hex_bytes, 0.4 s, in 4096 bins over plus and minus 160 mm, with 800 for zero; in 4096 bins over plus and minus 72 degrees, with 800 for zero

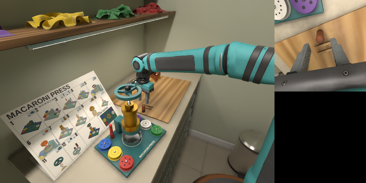R 18 466 658, 0 100 0, -77 0 64, 42. Camera 559, -2 52 85, 100 4 0

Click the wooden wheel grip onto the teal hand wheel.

8027FB80A8008008009EF
